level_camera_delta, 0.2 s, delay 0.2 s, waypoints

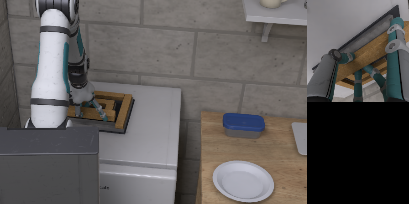R -215 1087 1577, 1 95 30, 12 -30 95, 27, tips 0 -23 147, 98 -32 141, 12 17 146, -11 17 146, -93 -30 144. Base. Camera 2016, 3 55 83, 100 -5 0

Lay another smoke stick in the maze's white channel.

R500500500500500500485t500517491i502499499m498487494r502486494l499499499 B499500500
